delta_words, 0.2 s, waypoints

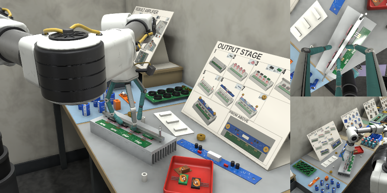R -45 399 807, 10 99 8, -69 13 -71, 55, tips 0 -34 200, 30 17 200, -29 17 200. Base. Camera 1246, 0 36 93, 100 0 0

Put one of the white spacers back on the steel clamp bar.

R up 1 open 1t500500500i499500499m498501500 B500500500
